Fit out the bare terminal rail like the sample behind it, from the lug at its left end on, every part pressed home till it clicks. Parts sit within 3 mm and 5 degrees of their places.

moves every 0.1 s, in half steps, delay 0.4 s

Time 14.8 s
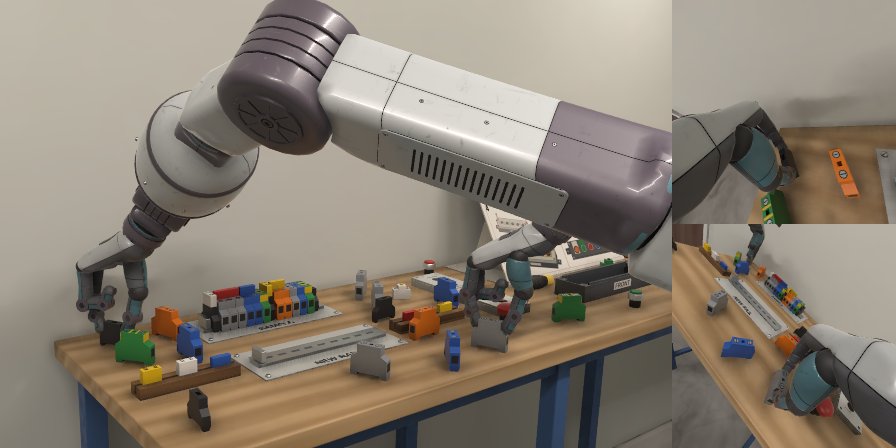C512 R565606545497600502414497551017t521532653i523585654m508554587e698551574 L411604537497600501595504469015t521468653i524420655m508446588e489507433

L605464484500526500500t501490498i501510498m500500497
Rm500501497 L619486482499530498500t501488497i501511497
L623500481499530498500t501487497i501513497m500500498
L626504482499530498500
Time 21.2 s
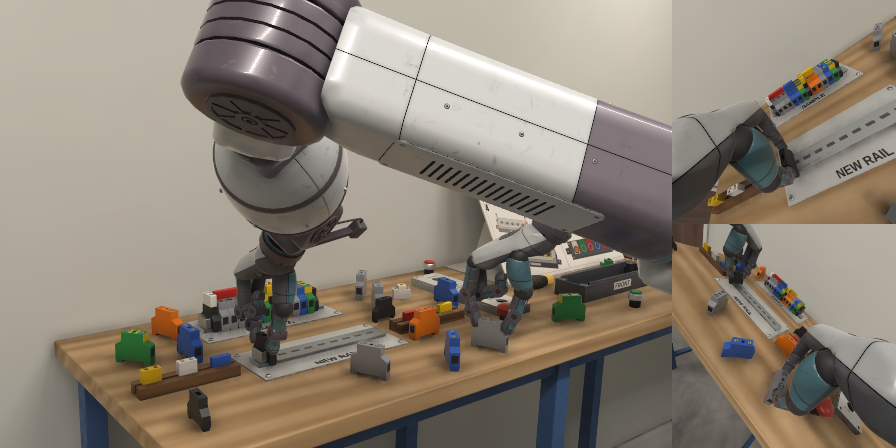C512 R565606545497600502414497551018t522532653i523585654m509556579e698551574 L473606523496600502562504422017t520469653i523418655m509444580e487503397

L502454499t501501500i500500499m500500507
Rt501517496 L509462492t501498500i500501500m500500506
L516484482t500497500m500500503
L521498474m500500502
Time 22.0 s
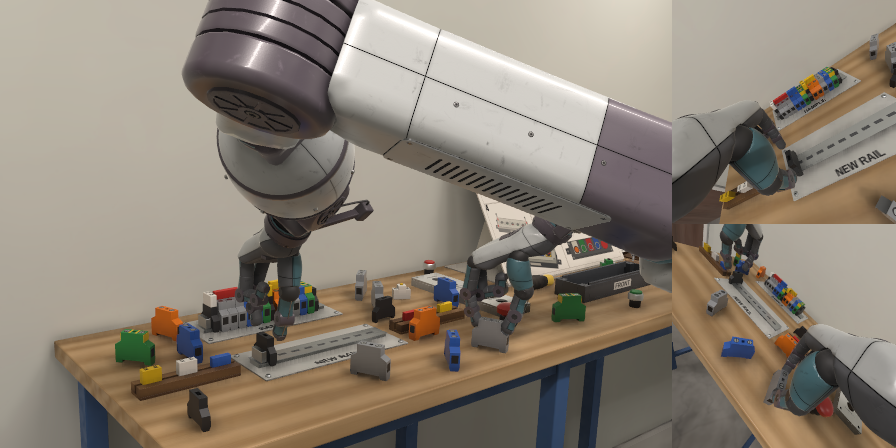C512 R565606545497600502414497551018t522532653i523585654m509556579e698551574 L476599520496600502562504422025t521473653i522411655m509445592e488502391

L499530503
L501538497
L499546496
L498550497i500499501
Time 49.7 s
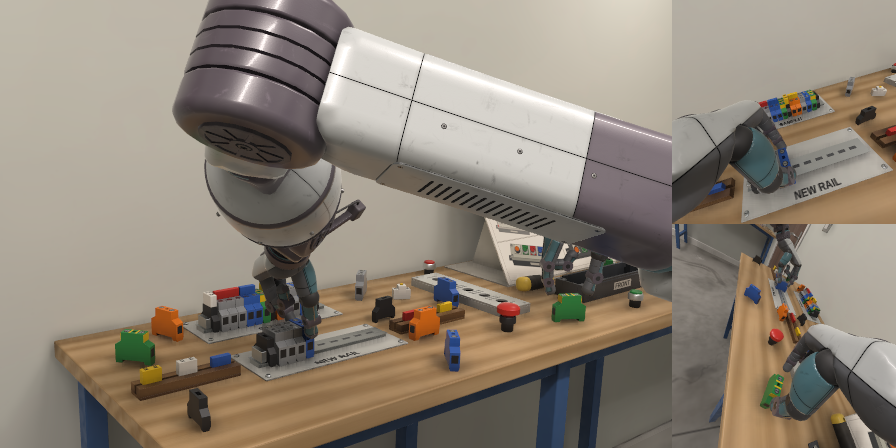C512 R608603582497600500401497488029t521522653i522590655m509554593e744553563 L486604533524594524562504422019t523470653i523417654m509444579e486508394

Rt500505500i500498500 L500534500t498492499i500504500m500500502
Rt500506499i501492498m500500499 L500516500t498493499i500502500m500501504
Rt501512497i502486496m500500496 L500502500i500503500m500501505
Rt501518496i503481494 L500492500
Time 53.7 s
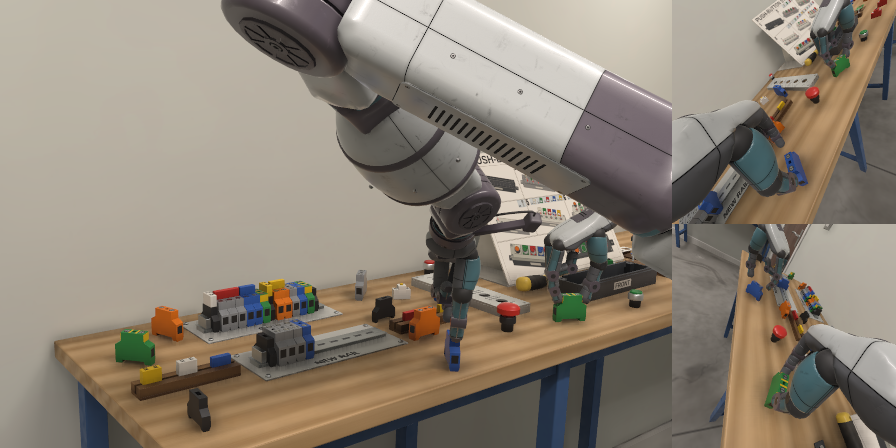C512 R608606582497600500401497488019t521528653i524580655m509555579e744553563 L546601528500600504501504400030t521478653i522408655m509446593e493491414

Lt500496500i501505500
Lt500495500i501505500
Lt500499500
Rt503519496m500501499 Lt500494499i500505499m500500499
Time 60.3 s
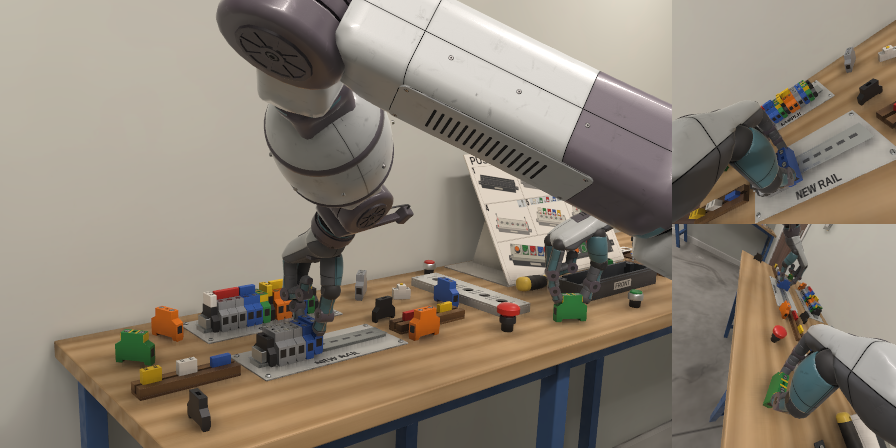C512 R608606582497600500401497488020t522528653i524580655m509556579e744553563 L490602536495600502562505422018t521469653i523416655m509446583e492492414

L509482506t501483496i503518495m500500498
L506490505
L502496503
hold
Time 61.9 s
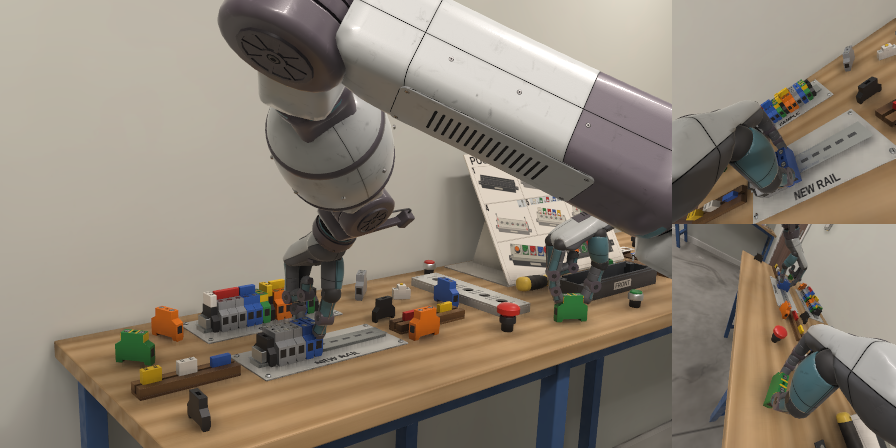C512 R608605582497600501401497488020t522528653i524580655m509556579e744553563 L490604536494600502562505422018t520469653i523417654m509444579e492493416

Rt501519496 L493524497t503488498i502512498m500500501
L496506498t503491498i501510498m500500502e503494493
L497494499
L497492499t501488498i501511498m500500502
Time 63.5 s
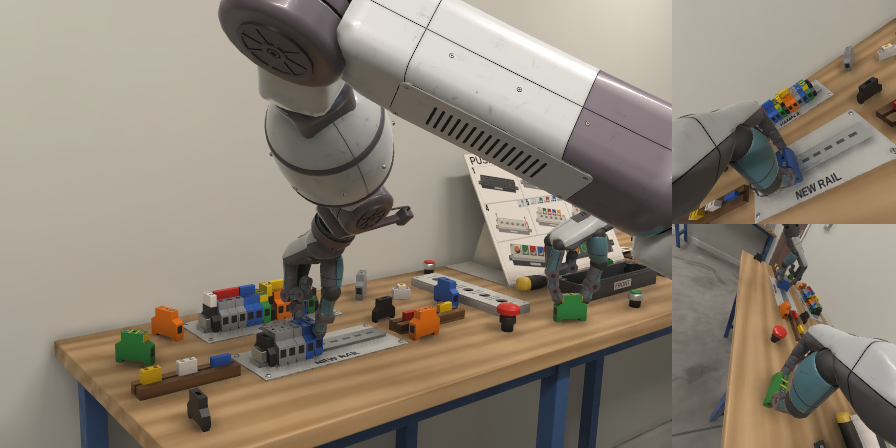C512 R608606582497600500401497488020t522528653i524580655m509556579e744553563 L490603536495600501562504421021t521471653i523414655m509445582e492492415

L500478500t500502500i499497500m499500507
L502464499m499500507
L509468489
L517484479
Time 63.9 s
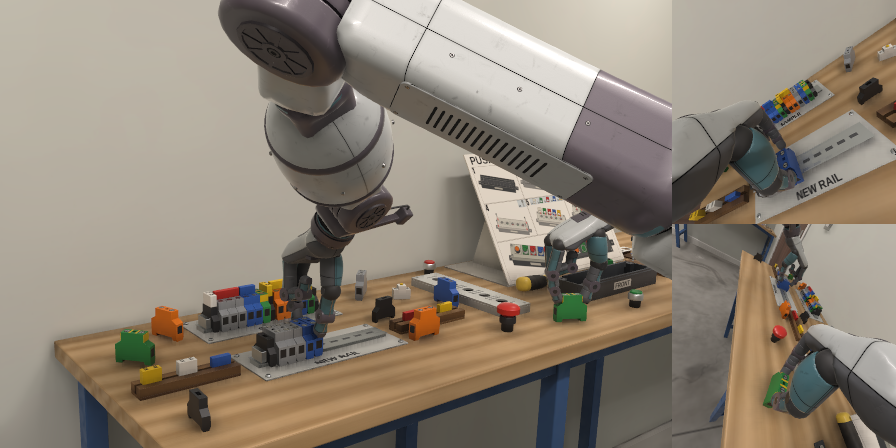C512 R608606582497600500401497488020t522528653i524580655m509556579e744553563 L489602536495600502562504421029t521476653i522409655m509446585e493491415

L523498470m500500502
L523506467
L516512477
L504516492
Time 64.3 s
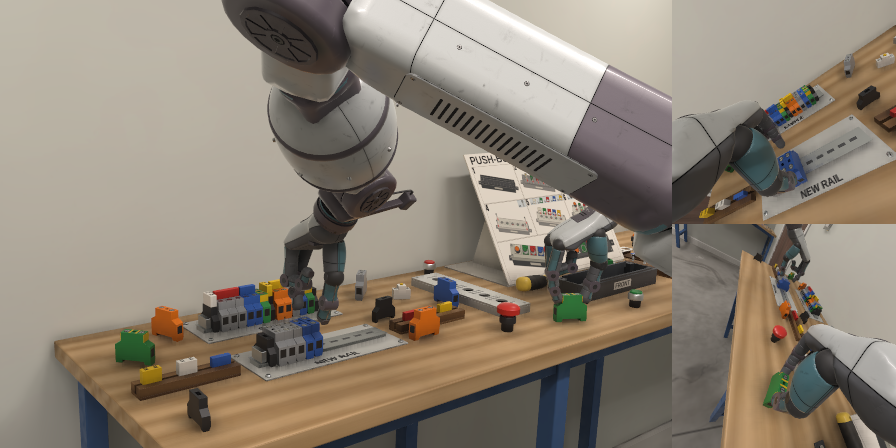C512 R608606582497600500401497488020t522528653i524580655m509556579e744553563 L491596533495600502562505421029t521476653i522408655m508446591e493489410

L500524500
L499528503
L500536500
L499544496
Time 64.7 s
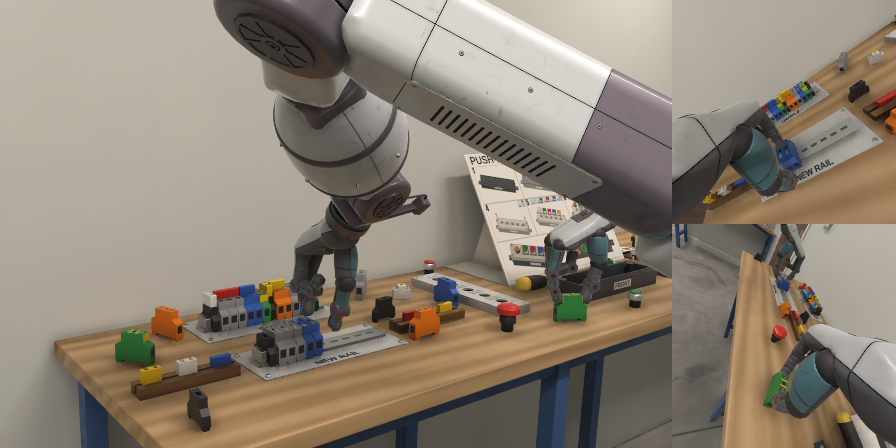C512 R608606582497600500401497488020t522528653i524580655m509556579e744553563 L495598529495600502561505421029t521476653i522408655m508446593e493490406

L497546495
L498548497
hold
L500548500
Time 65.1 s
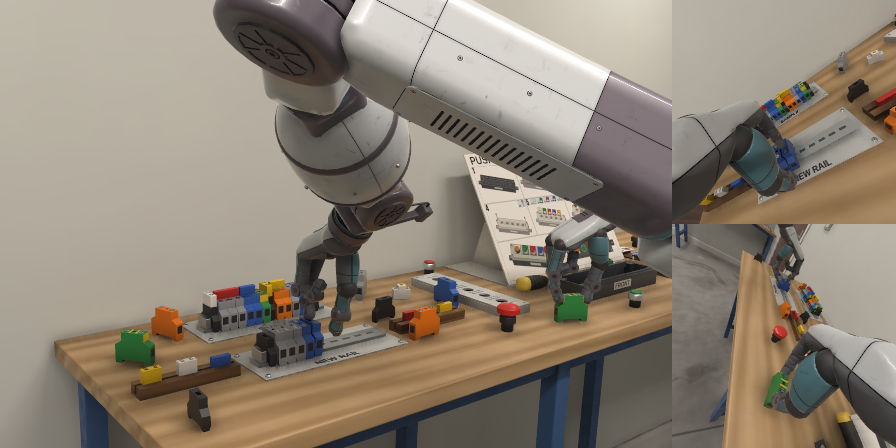C512 R608606582497600501401497488020t522528653i524580655m509556579e744553563 L495599529493600505561508422029t521476653i522409654m508446593e491492407

hold
L499542498i500498501
L499528498
L500510500i500497502
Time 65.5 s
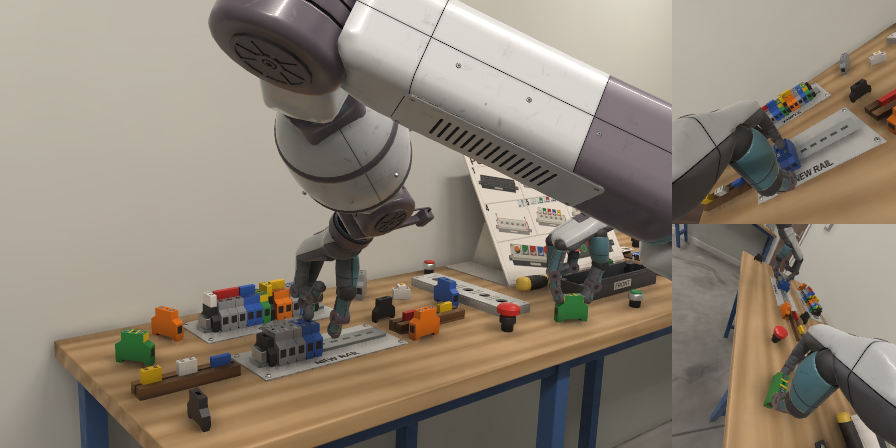C512 R608605582497600501401497488020t522528653i524580655m509556579e744553563 L494600529491599506562510422028t521476653i522410654m508446593e491494406

L500492500
L500480500
L501480502
Li500502499
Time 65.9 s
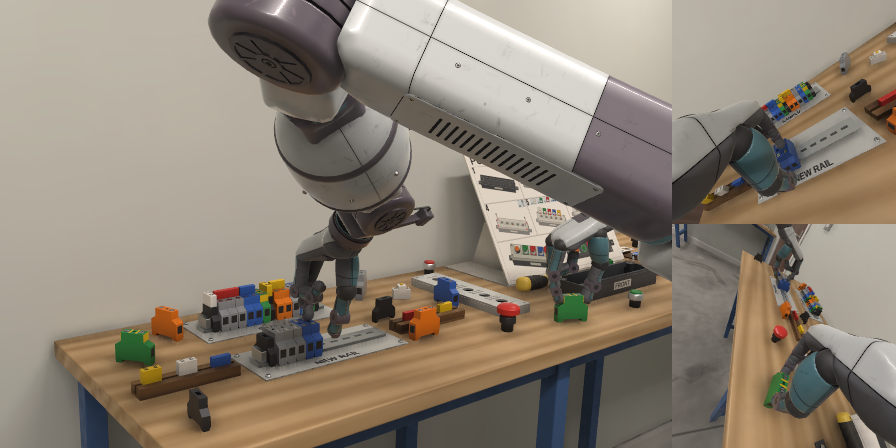C512 R608606582497600500401497488020t522528653i524580655m509556579e745553563 L495599529493600505562508422028t521476653i522409654m508446593e491493406

L500498500
hold
hold
hold
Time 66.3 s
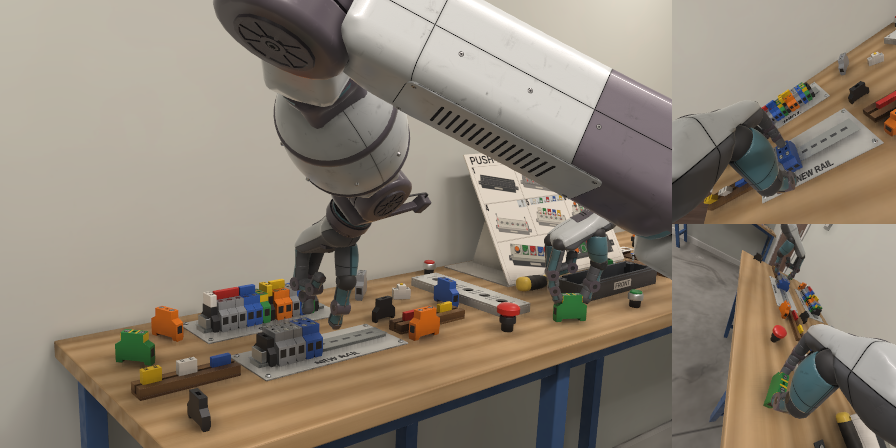C512 R608606582497600500401497488020t522528653i524580655m509556579e745553563 L495596529495600502562505421030t521476653i522407656m508446593e493490406

R500478500 L500478500t500503500i499496500
R497452499500502500500 L495456493t500504500i499495500
R485420493500504500500 L479444469e508486441
R466408482500510500500 L457452437500502500500e502506407
R429430471502520499500 L439478414501504497500e494540381
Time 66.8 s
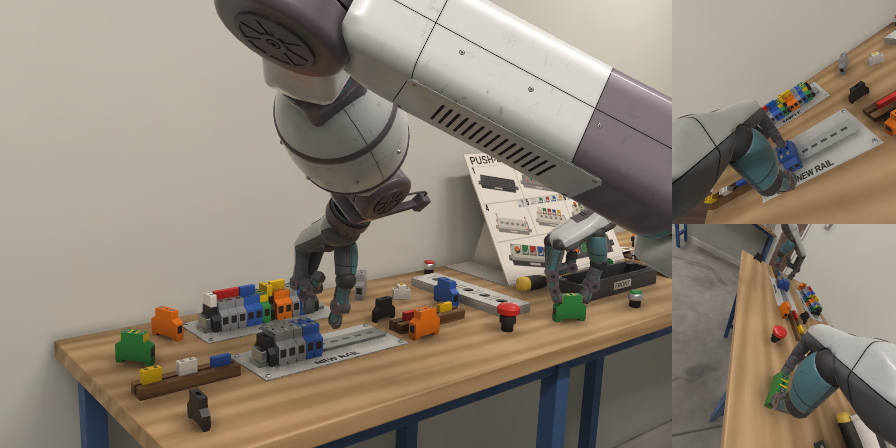C512 R608606582497600500401497488020t522528653i524580655m509556579e744553563 L495596529495600501562504421029t521476653i522408655m508446593e493489405

R399466462502526499500 L431508406501504497500e489566374
R398492463499526498500 L438522416
R414498469500524500500e424484523 L448518431500502500500
R426502473501522502500e430486519 L457512437500504500500t501501500
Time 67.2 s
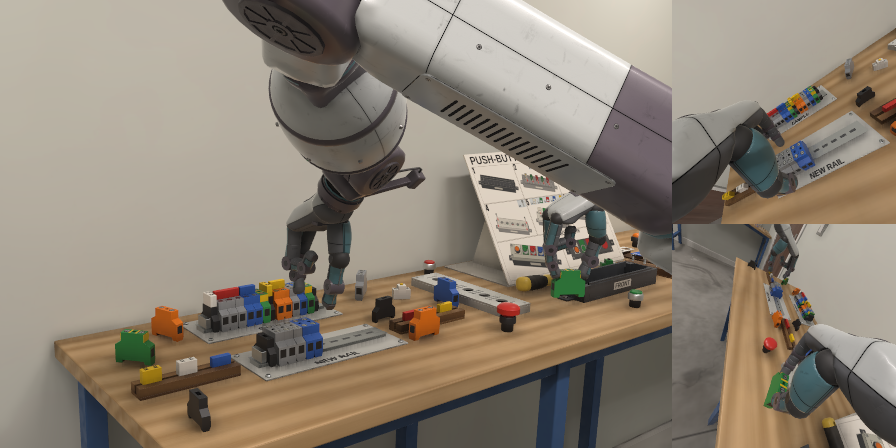C512 R603589580497600501400497494020t522528653i524580655m509556579e738546566 L489585520494600502561505421035t521480653i521404655m508446593e494491387

R430500472501520502500e431488516 L461510439e514522439
R429500471501520502500e430492514 L459514441499502498500e530458465
R429500474501520502500e426492512 L455512441e536430475
R416504470501524502500e410492510 L450514430e539444468
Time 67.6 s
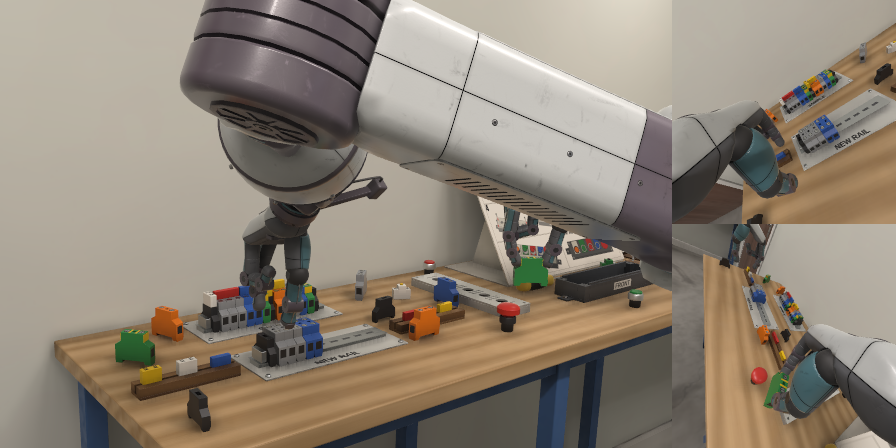C512 R582587573498600501401498513020t522528653i524580655m509556579e721543571 L476589503496600503559505419035t521480653i521404655m508446593e493507365

R398502463500528500500e385488509 L441516417500502500500e539458459
R385500455500530500500e367488504 L442516419e531480457
R378496453503532501500e360486494 L454512440502502499500e519496468
R381500453503534501500e356488484 L475510466e509500482
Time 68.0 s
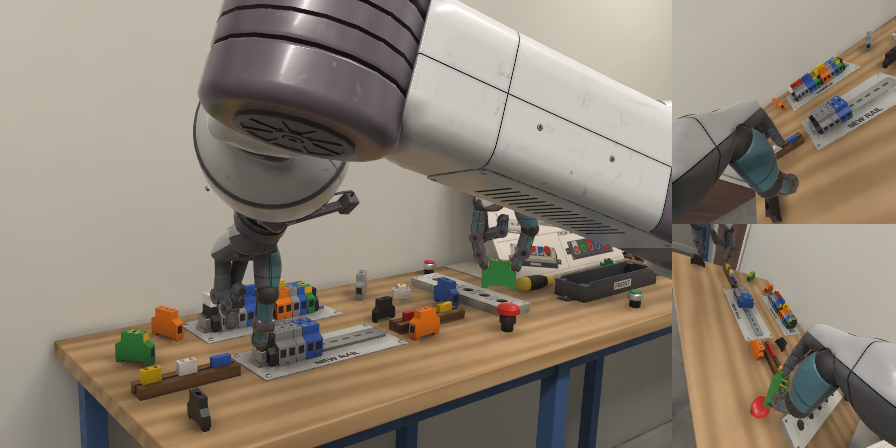C512 R567587567498600501404498528020t522528653i524580655m509556579e704541574 L467591489497600503558504418036t522481653i521404655m508446593e500498358

R383502456501534502500e358488476
R383502456501532502500e358488466 L500500500
R383502456503532501500e359490456
R382500455503532501500e355490444 L499498498
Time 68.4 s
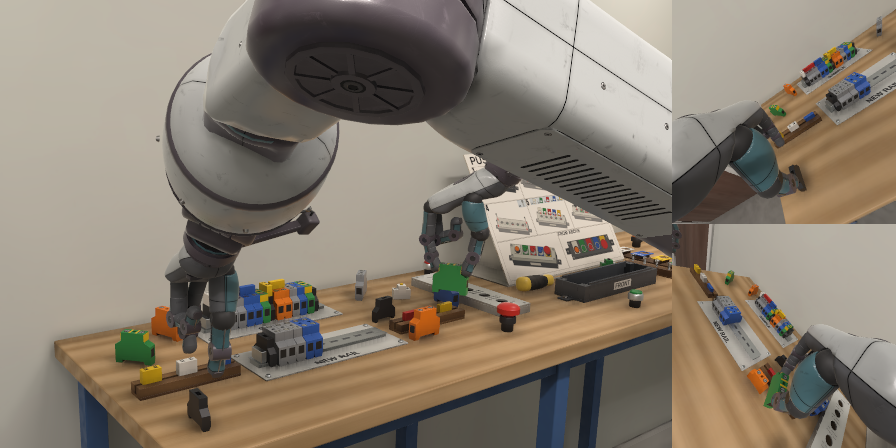C512 R542586558498600502413498549020t522528653i524580655m509556579e675538573 L456594474497600504556505418036t522481653i521404655m508446593e505495350

R382504455503532501500e361494435
R397520459503528501500e381504436
R420544468503522501500e406520443
R448558480501512502500e437530461
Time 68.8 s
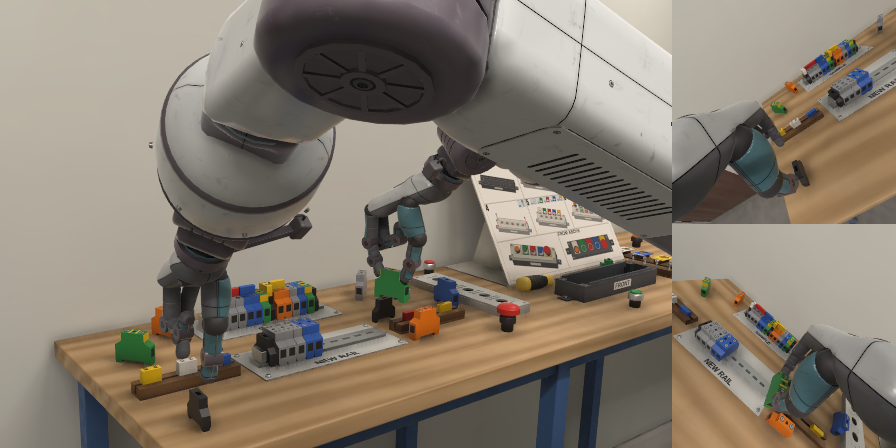C512 R517587549499600502427498569020t522528653i524580655m509556579e644536564 L456594474497600503556505417036t522481653i521404655m508446593e505495351

R473556489501506502500e469528480
R492540496
R499516498
hold
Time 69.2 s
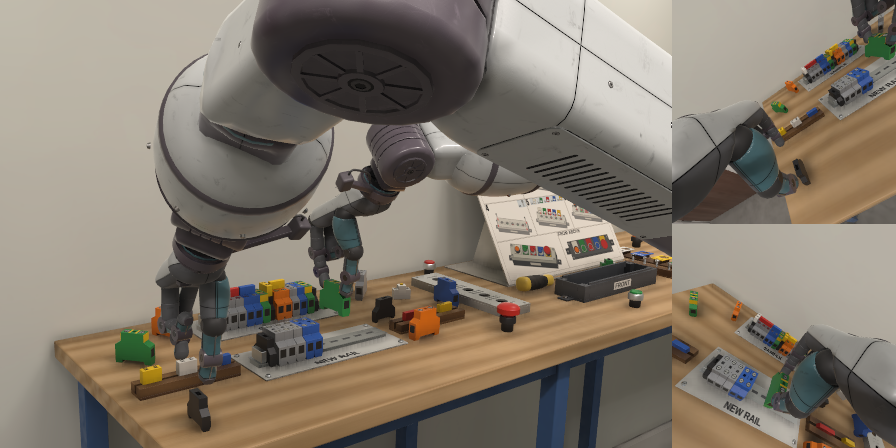C512 R497593540499600503441497581020t522528653i524580655m509556579e623539552 L455594473497600503556505418036t522481653i521404655m508446593e505495350

R501500502
hold
hold
hold
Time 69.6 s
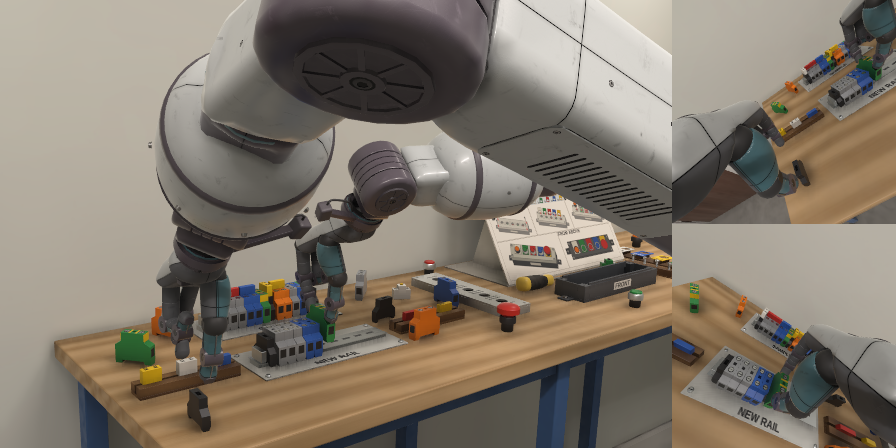C512 R495599539499600504443496582020t522528653i524580655m509556579e622542551 L455594474497600504556505418036t522481653i521404655m508446593e505495350

R498500501
hold
R500500500
hold
hold
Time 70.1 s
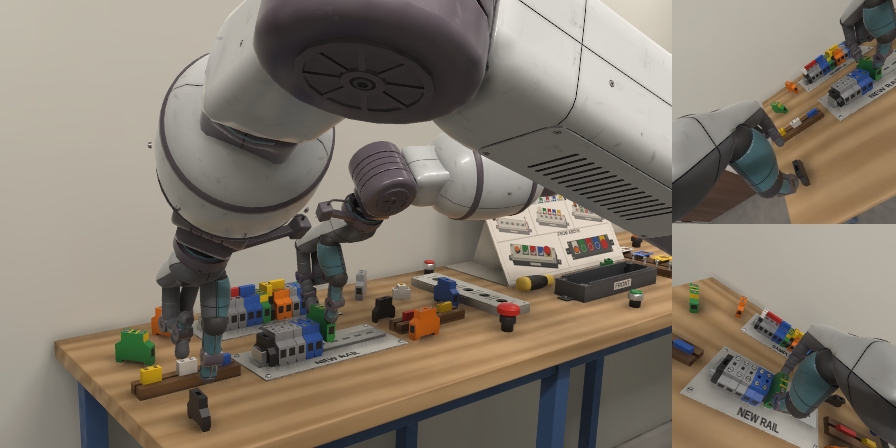C512 R495600540499600504443496582020t522528653i524580655m509556579e622542551 L455594474497600504556505418036t522481653i521404655m508446593e505495350

R495510496502500499500 L502514499t500498500i500503500
R490520492502502496500 L502528499497498499500t500495500i501505500
R490524492 L502538499i501505500
R495522496 L501540502500498500500t500496500i501506500
R499524498 L504536502t500497500i500505500
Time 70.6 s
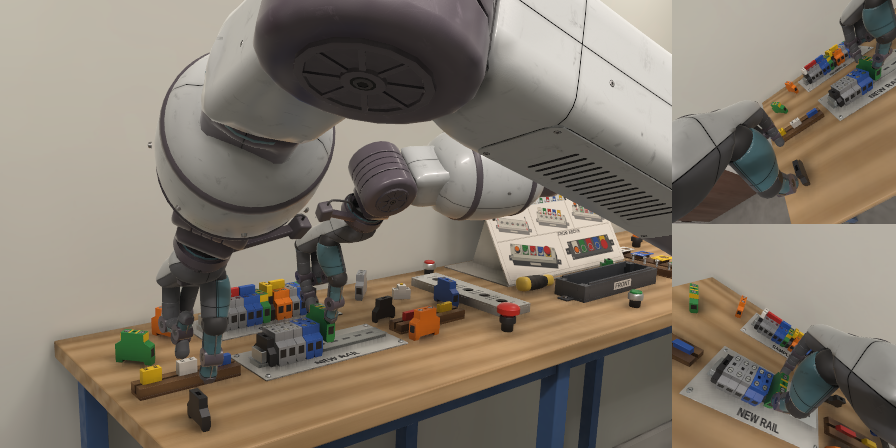C512 R494600540499600504443496582020t522528653i524580655m509556579e621542550 L456595474497600504556505418035t522480653i521404655m508446593e505495350

R500526500 L506528501t500497500i500505500
R501538502 L503522501t500497500i500505500
R501548502e503534501 L498516501t500497500i501505500
R499550503e502544499 Lt500496500i501505500
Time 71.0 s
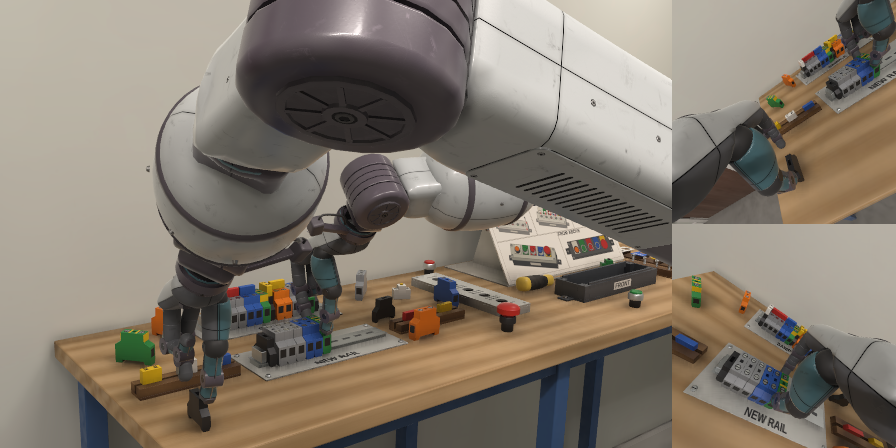C512 R493604538500600504443497582020t522528653i523580655m509556579e619545549 L456603474497600503558504418027t522475653i523411655m508446593e502500351

R499548503e504544499 Li500505500
R499534503 Lt500496500i500505500
R499518503 Lt499496500i500505500
R499506503 Lt499500500i500501500
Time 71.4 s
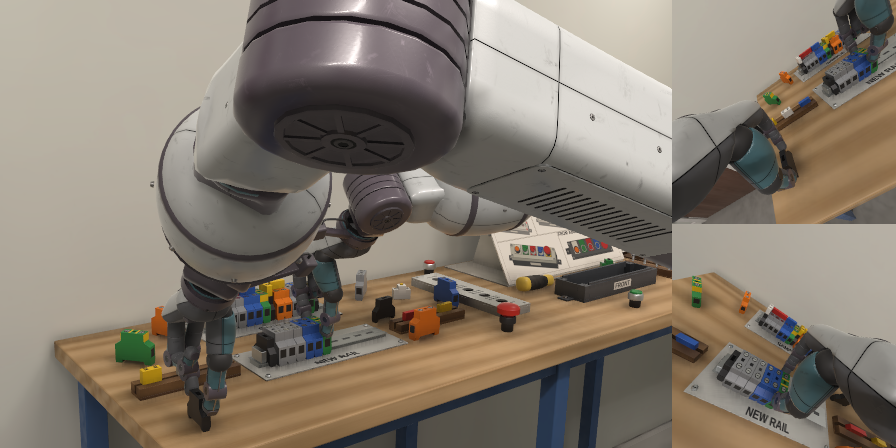C512 R493605538499600505443495582020t521528653i523580655m509556579e619548549 L457606473497600503558504418020t522472653i523416655m508446593e501502351

R499496503 Lt500494499i501507498m500500499
R499494503 Lt501488497i502513496m500501496
Lt502482496i503517495
Lm500500496
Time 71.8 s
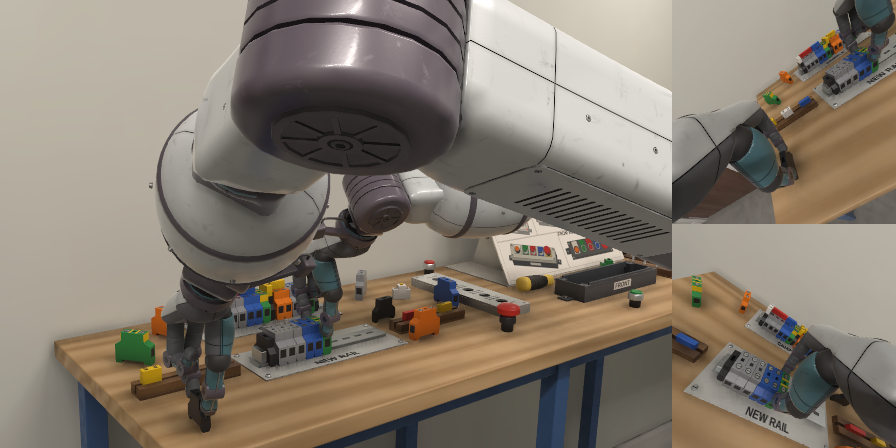C512 R493605538500600505443496582020t521528653i523580655m509556579e619549549 L456606474497600503558504418016t521470653i523420655m508446593e501502351

Lt502482496i502517495m500500496
R500498500t501515497i502487496 Lm500500496
R500500500t500505499i500496499 Lm500500496
R500502500t500499500i500501500
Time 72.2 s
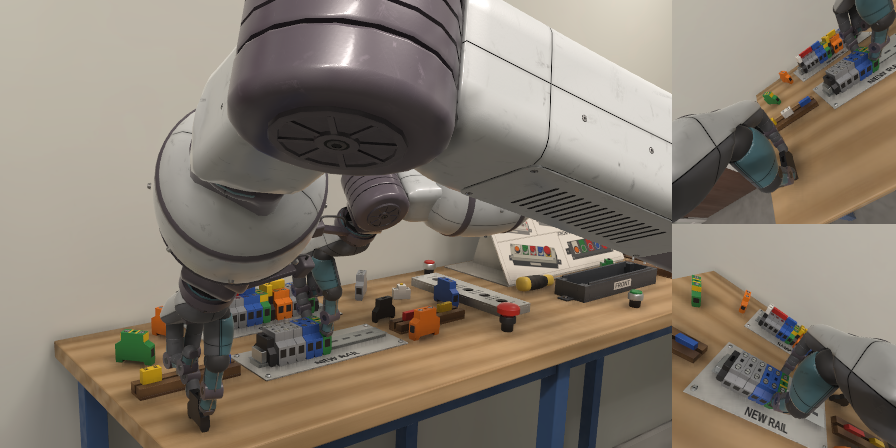C512 R493605538500600505443497582020t522527653i524579655m509556579e619549549 L456606474497600503558504418014t521468653i524422655m508446589e501502351

Lm500500496
R500496500i500501500
R500474500t500499500 Lm500500497
R504450502500496500500t500497500i500503500e503470505 L500496500m500499498
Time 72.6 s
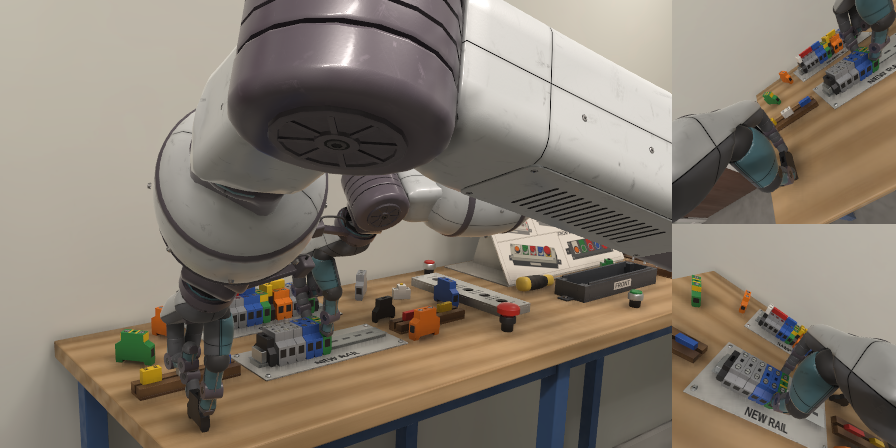C512 R493605538500600505443496582022t522526653i523580655m509556579e619549549 L456606474497600503557504418014t521468653i523422655m508446584e501502351

R516432506500484500500t500494500i499508500m500499504e526460521 L500476500
R531432513500470500500t500493500i498512500m500498508e552466537 L502448503m500498498
R545458520498458501500t500492500i498513500m500498509e573486550 L512416518
R551488525498450501500t500493500i499511500m500499509 L525404536
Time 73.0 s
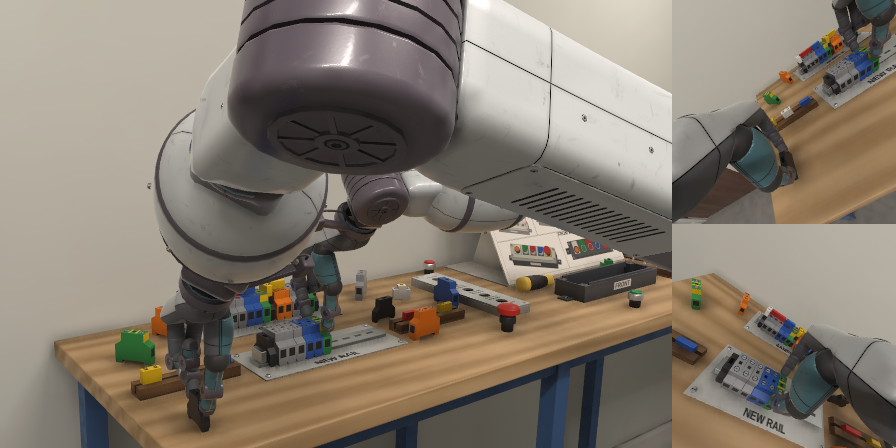C512 R493599538500600505442497582025t522524653i523582655m509556579e620546549 L456606474497600503557504418014t521468653i523422655m509446580e501502351

R551506525497448499500t500497500m500500506 L540432565499498498500
R546508524497450499500m500501504 L553472588e465522548
R536508521497458499500t500502500 L550498584500498500500e456548545
R530506516497468499500 L540502569e455572533
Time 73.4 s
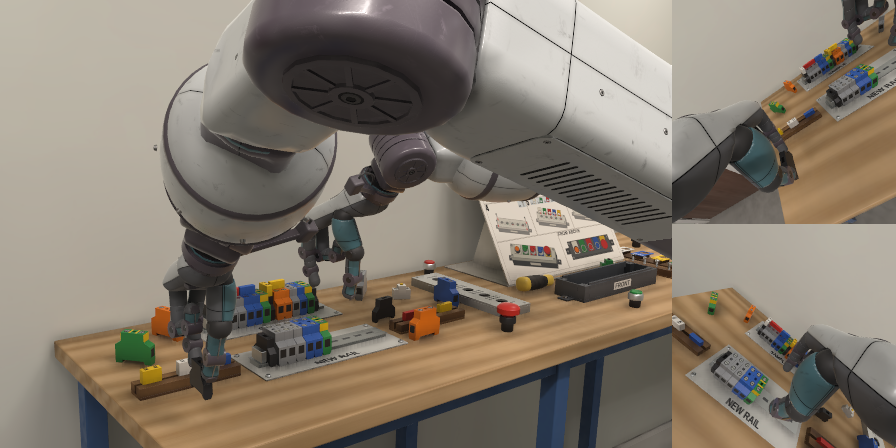C512 R501590542499600505422496562040t521515653i521597655m509554588e634543559 L459590477497600503557504418015t521468653i523422655m509444578e504495351

R527504511498472501500 L536500556e460574530
R526502509498472501500 L532498551e473534538
R529502514497472499500 L534498557500498500500e485480559
R531504517497470499500 L541498567e494446579
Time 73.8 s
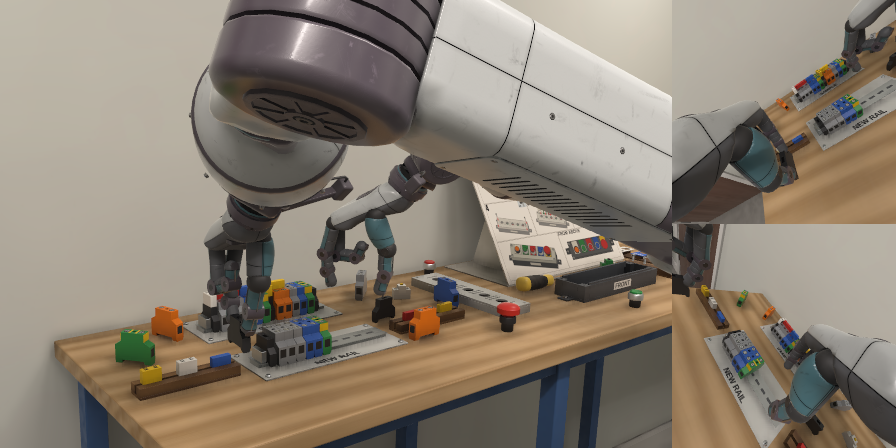C512 R510591547498600504406497535041t521515653i521600655m509555592e647546565 L469587495497600502559504419015t521468653i523422655m509444578e496504360

R534506518498466501500 L545500573e499436588
R540506519498460501500 L552502583503498501500e502436603
R545502520499452498500 L559500598
R549504525499448498500 L567500609502498499500
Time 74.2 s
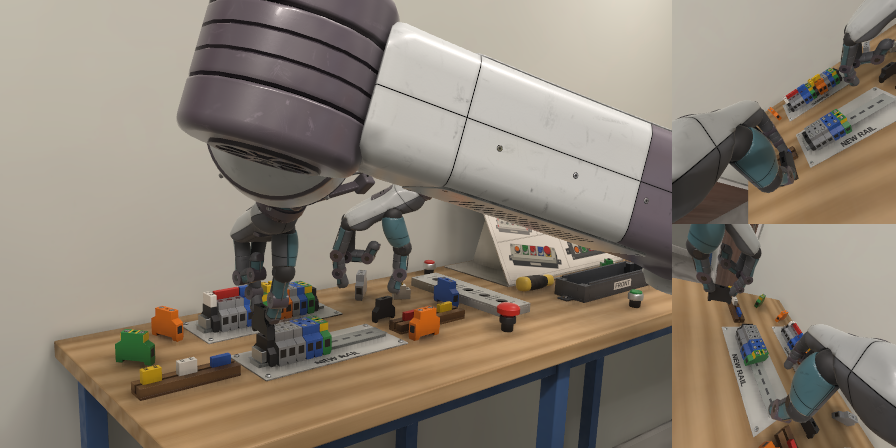C512 R516591549497600503401497514041t521516653i521600655m509555592e655548568 L477586507497600502560503420015t521468653i523422655m509444578e492502373

R551508525497448499500 L570502612
R552508527497448499500e525524505 L556520593502498499500
R550506524497448499500e516520501 L533548562
R540502519499456498500e504516499 L509562528
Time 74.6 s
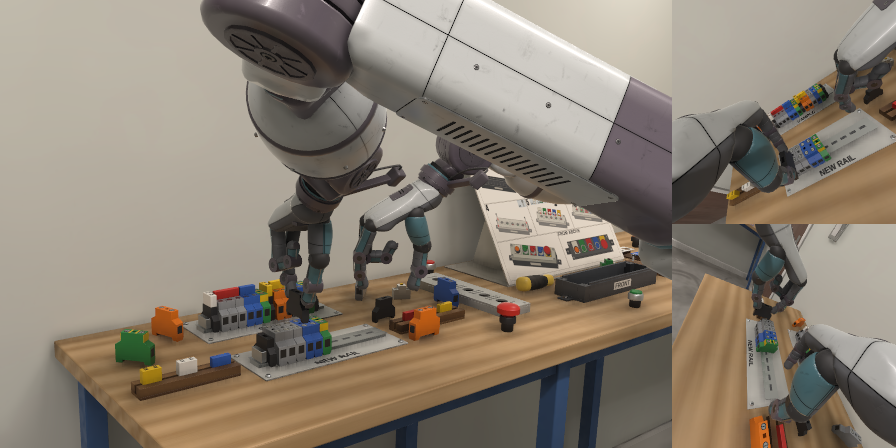C512 R525592553497600502402497480041t521516653i521600655m509555592e664553570 L489587527497600503561504421015t521468653i523422655m509444578e494488399

R528502512499466498500e499512498 L492558503
R516504506498480497500 L488540493
L494516495
hold
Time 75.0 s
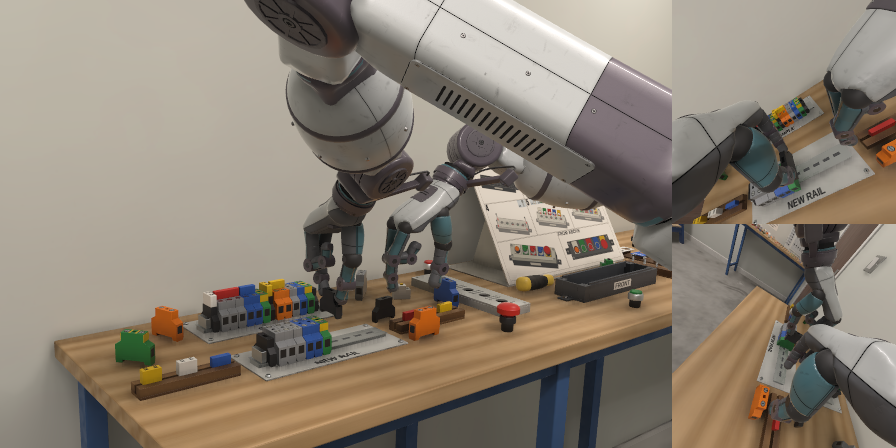C512 R536593559496600499416496447041t521516653i521600655m509555592e668558571 L498595543498600502561503421015t521468653i523422655m509444578e495487420

R502500499502500499500
R500500500 Lt503482496
hold
hold
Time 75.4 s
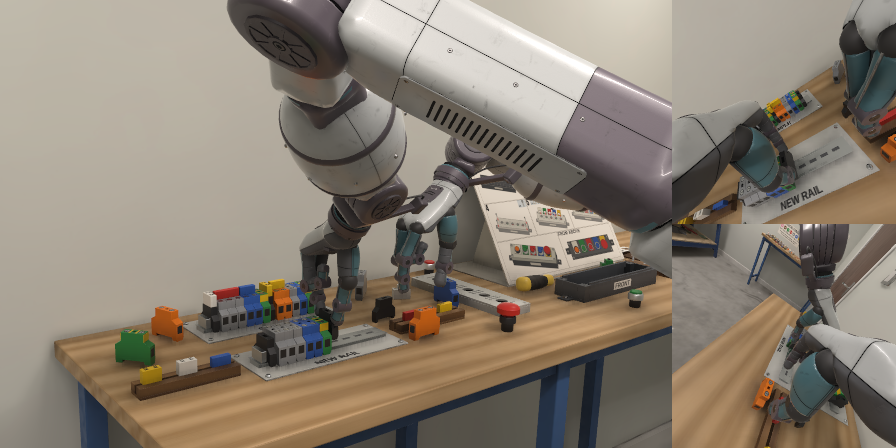C512 R537594559497600498421497439041t521516653i521600655m509555592e667559571 L497600542498600503561504421015t521468653i523422655m509444578e494490420

hold
hold
hold
R501514497t500502500i500498500 L495510496499498503500
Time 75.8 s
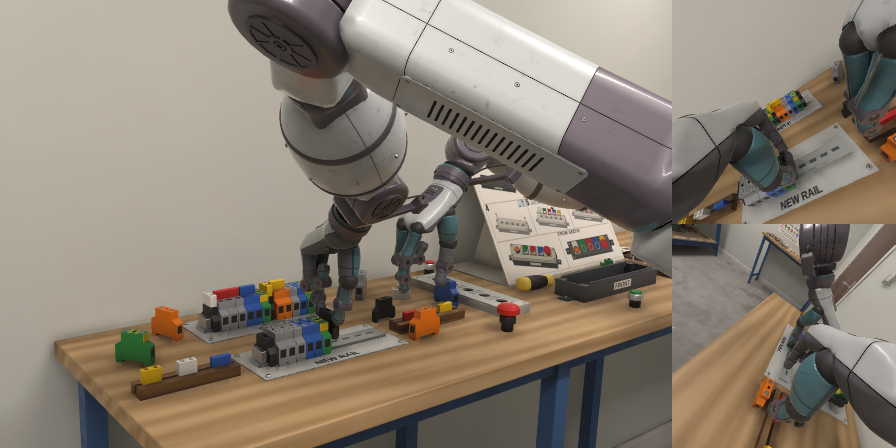C512 R537594559497600499421497439041t521516653i521600655m509555592e667559571 L497600542498600503561504421015t522468653i523422655m509444578e494490420

R501528494t500505500i500495500 L491518494498498504500
R503538493 L493522497
R504538495t500504500i500495500 L497520499498498501500
R504536495t500504500i501494500 L500524500
R502530496t500504500i501494500 L500530500
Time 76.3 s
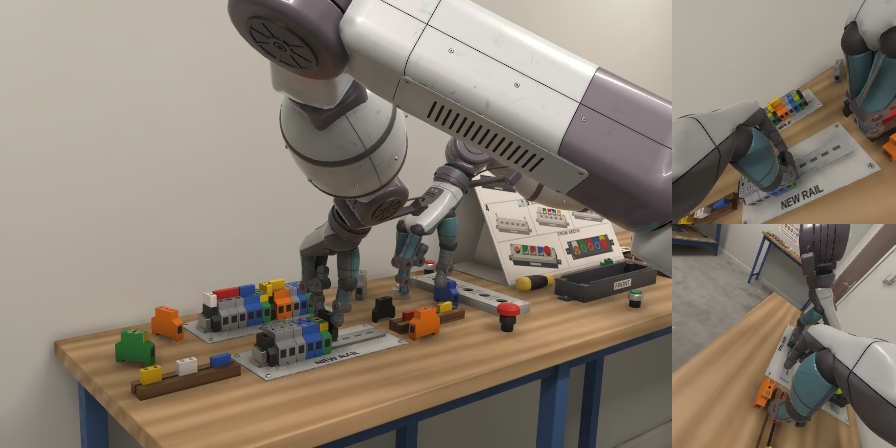C512 R538597558498600499421497439038t521518653i521598655m509555592e668561570 L496602541496600503562504422015t522468653i523422655m509444578e493491420

R501520497t500504500i501493500e504504499 L499536498
R498514501t500504500i500493500 L499544498500500500500
Rt500504500i500494500 L496544498t501483496i503517495
Rt500505500i500494500 L496540498
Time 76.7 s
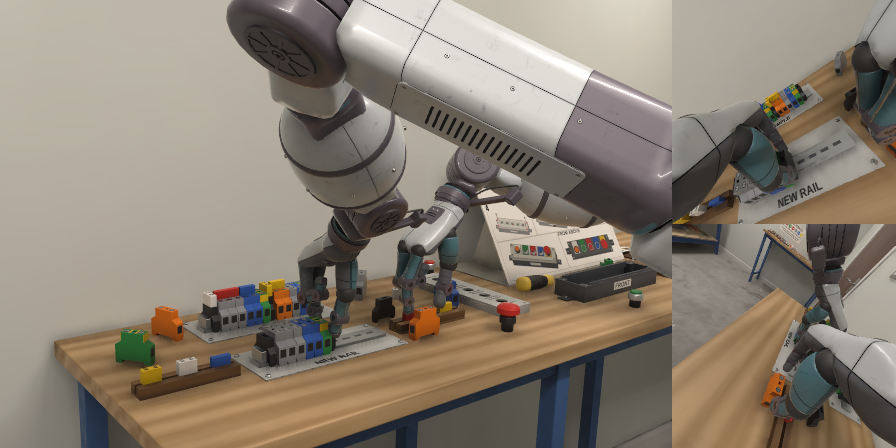C512 R539604557497600499421497439029t521523654i522591655m509555592e669565570 L496606541496600502562504422015t522468653i523422655m509444578e493492423

Rt500505500i501493500 L496528498t501489498i502512497m500501501
R496506505t500501499i500497499 L496512498t500494499i501508498m500501503
Rt500507499i501492498m500500499 L497500499t500495499i501506498m500501504
Rt501514497i502486496m500499496 L497492499t500494499i501507498m500501504
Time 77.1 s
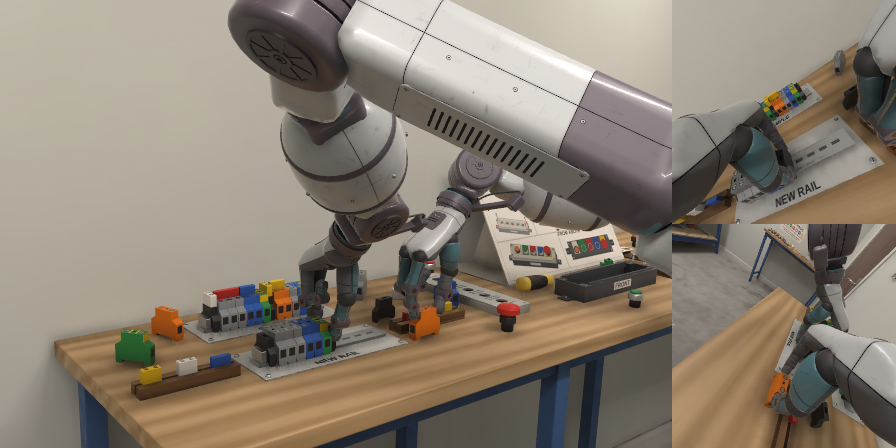C512 R539605557497600499421497439021t521527654i523584655m509555592e669565570 L496607541496600503563505422015t522468653i523422655m509444578e493493423

Rt501519496i503482495 L500490500
Rm500500496 L500492500t499491498i501509498m500500502
Ri503481495m500500496 Lt499490498i501510498
Rm500500496 Lt500489498i502511498
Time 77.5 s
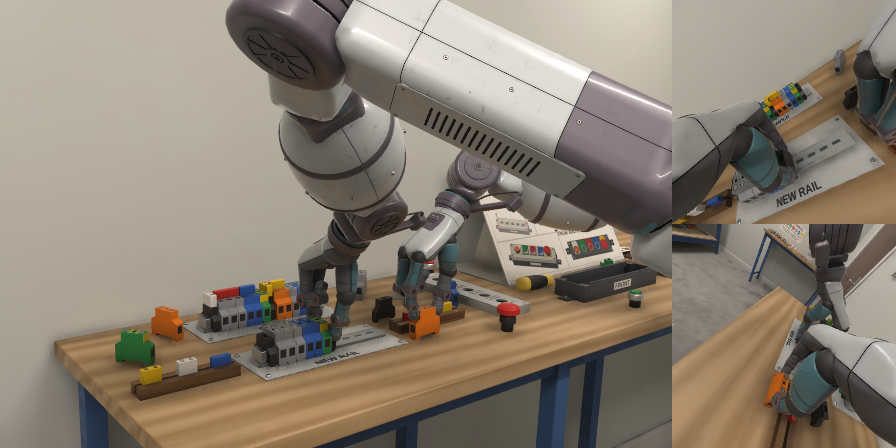C512 R538606557497600499421497439019t521529653i523582655m509554591e669565570 L496606541496600502563504422016t522469653i523421655m509445582e493492422

R500498500t502518496m500500496 Lt500491498i502509498m500500499
R500478500 L500500500t500497499i500503499m500500499
R499452498500502500500m500500496 L500504500t500501500i499499500
R494418495500510500500
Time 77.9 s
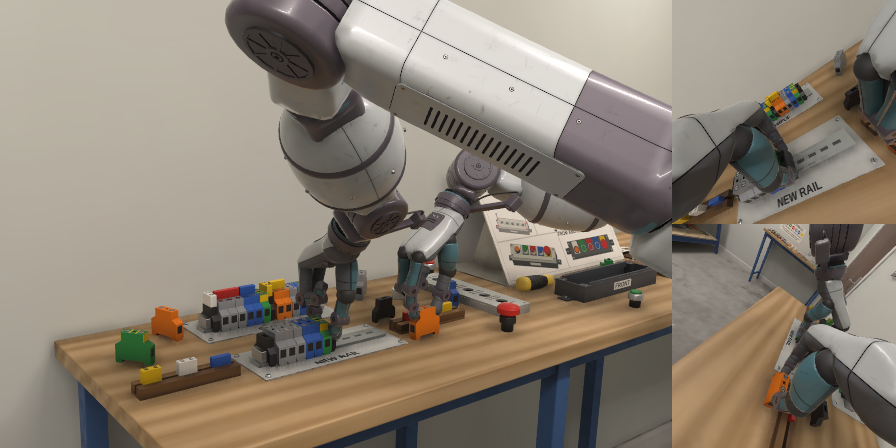C512 R538605557497600499421497439018t521529653i523581655m509554586e669565570 L496606541496600502563504422015t522469653i523421655m509445584e493492422

R485402493500520500500e496440508 L499496498t500501500i500498500m500500501
R473430489500534500500m500501498e495446506 L499476498
R464470486500546500500e497464502 L496452501t500503500i500496500
R460494484498552501500e496472501 L475430503500496500500t500506500i499491500m500500502
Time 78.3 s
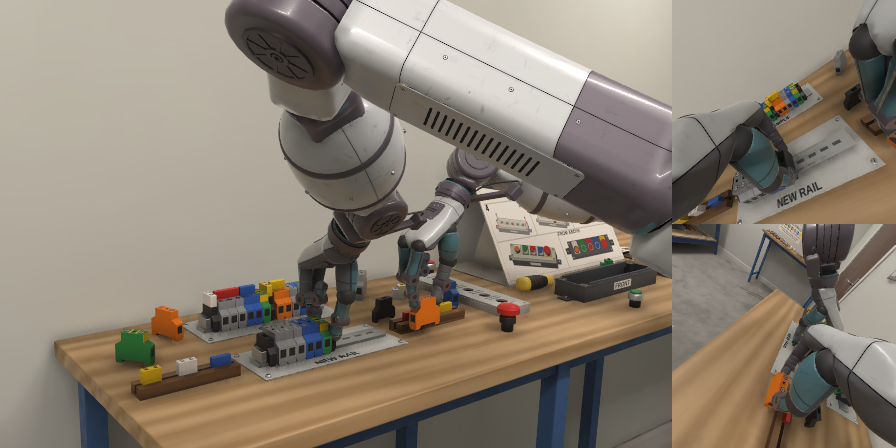C512 R538596557497600499419497442018t521529653i523581655m509554581e669560571 L496606541496600502562504422017t523471653i523420655m509445583e493492422

R457498483499554503500 L447424507500492500500t499509500i498488499m500500503
R457502483501554502500 L411452512499488498500t499510500i498488499m500499504
R455502484501554502500 L383486517499484498500t499510500i499489500m500500506
R457504486501554502500 L371508518500482500500t500506500m500500506
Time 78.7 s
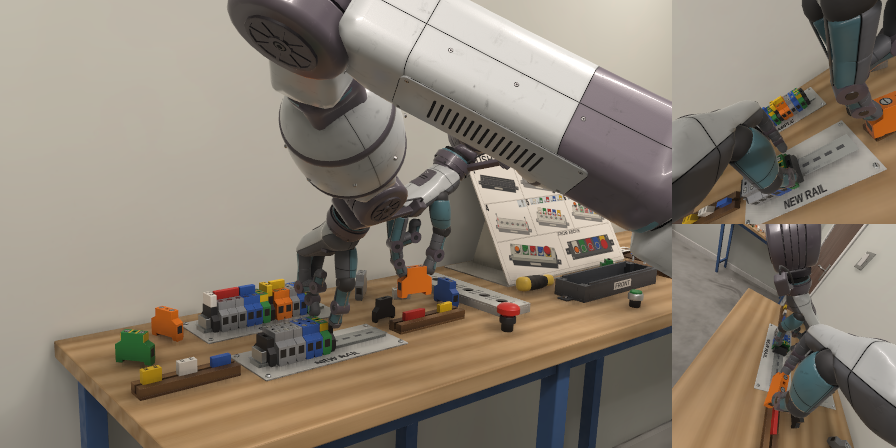C512 R531586555498600499405498469019t521529653i523581655m509555579e667551571 L493597541496600502563505423023t523474653i523416655m509445584e494488419

R457504486501552502500e459470489 L373510519503480501500t500502500
R458500485501552502500 L374508518503480501500t500499500m500500502
R459500482503554501500 L373504516501482502500
R457500483502554499500 L374504518501482502500
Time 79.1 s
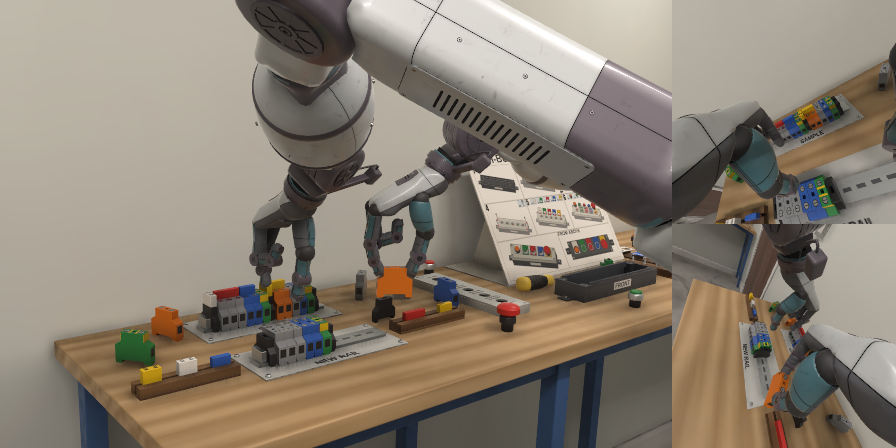C512 R522586552497600500400497509019t521529653i523581655m509555579e662545570 L471591544497600501572503430041t521485653i521401655m509445591e494488419

R457502483502554499500 L383508517501482502500
R457502486503554501500e426480466 L407508513501486502500
R458506485503552501500e422480461 L436504510501490502500
R462528483502546499500 L467502505
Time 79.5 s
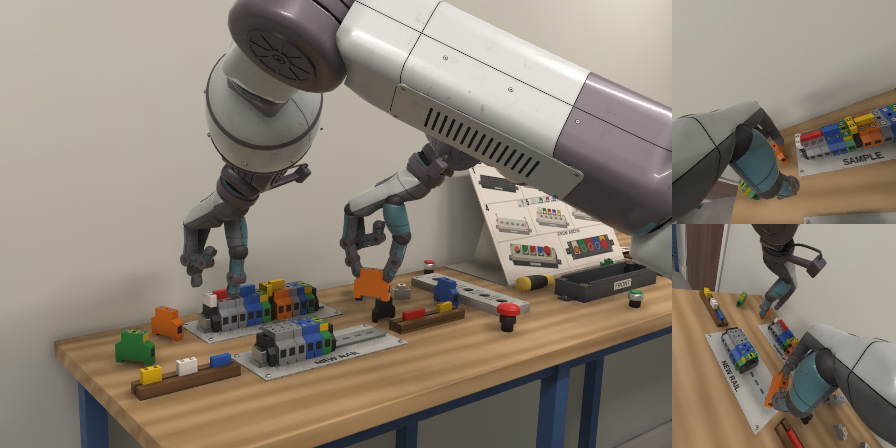C512 R513586548498600502411497546019t521529653i523581655m509555579e649540566 L444592548497600502581503441041t521484653i521401655m509445593e493495427

R466552482502536499500
R475562488502522499500
R487556495
R496532498501502502500e492512496
